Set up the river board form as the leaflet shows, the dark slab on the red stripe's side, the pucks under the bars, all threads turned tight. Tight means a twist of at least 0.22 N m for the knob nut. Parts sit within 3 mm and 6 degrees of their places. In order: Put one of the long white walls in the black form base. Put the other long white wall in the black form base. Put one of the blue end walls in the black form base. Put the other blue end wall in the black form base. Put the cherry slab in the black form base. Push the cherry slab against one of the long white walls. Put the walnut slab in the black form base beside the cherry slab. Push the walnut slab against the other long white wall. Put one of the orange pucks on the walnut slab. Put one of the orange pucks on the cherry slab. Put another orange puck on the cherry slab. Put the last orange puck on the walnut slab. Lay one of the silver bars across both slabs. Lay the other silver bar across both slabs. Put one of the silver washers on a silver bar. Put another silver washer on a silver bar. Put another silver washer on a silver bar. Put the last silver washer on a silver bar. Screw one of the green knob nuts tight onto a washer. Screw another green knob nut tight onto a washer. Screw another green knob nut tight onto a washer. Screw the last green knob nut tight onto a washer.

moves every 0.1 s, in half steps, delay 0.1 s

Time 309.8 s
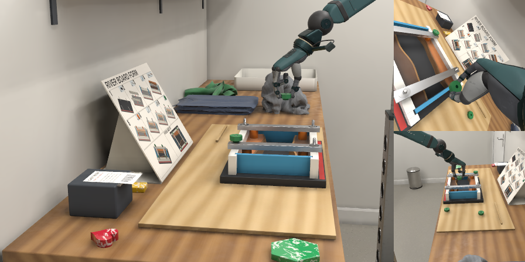C513 R567572666500600501403500475015t515525624i516567625m506545563e671482696

R498500383498480499500
R506502384498480499500
R514502385499480502500
R520500386499480502500
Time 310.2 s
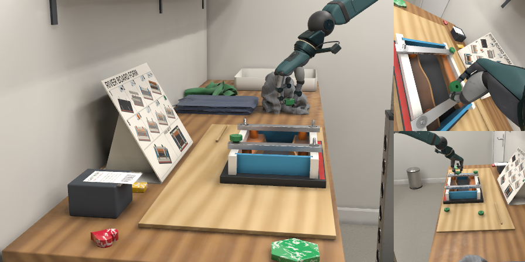C513 R566572642501600501408501460015t515525624i516567625m506545563e665486689

R524500387499480502500
R523502389500480500500
R524502393498482499500
R522506403498484499500
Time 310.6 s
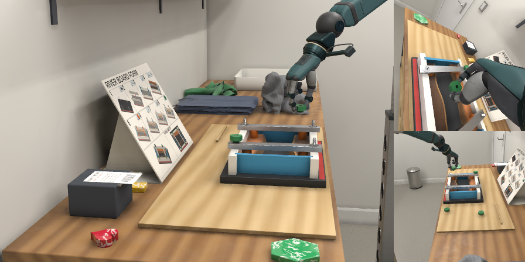C513 R570572619500600501416500446015t515525624i516567625m506545563e662489681

R520514415497486501500
R515526433497490501500
R512534453498494499500
R508538473500496500500
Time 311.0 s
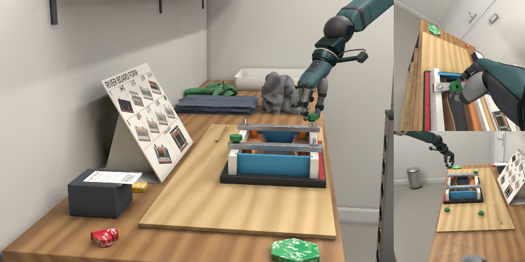C513 R573575601500600500421500438015t515525624i516567625m506545563e660493673

R505536487
R502522494
hold
hold
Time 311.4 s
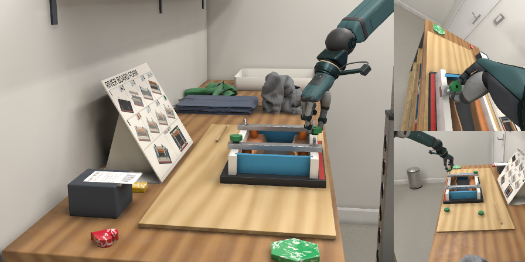C513 R574582597500600501423500437015t515525624i516567625m506545563e658496670

hold
R500500500499500502500
hold
R498502499499500502500t502512497
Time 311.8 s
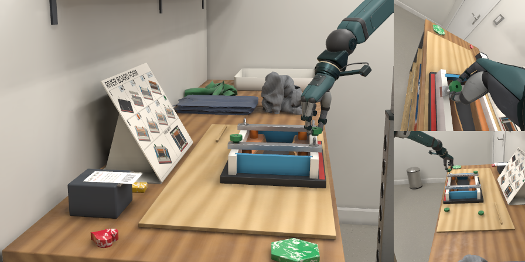C513 R574582597499600500423499436015t515525624i516567625m506545563e658496670

R498506499499500502500
R500508500
R500508500
R500510500
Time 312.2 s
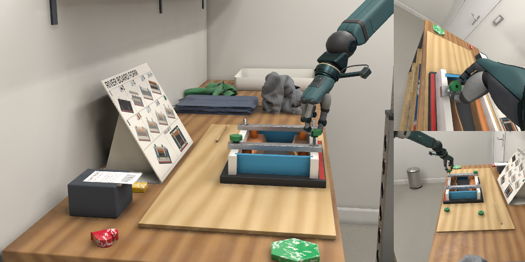C513 R574584597498600499423498436015t516526624i516567625m506545563e657496670

R500510500
R500510500
R500508500
R500508500
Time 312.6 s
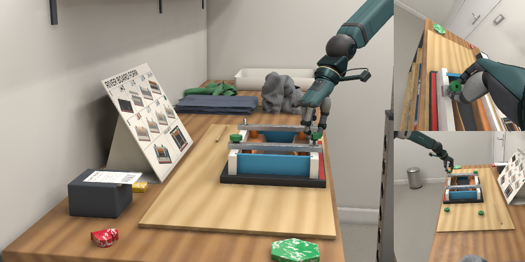C513 R574586597499600500423499436015t516526624i516567625m506545563e657496669

R500508500
R500508500
hold
hold
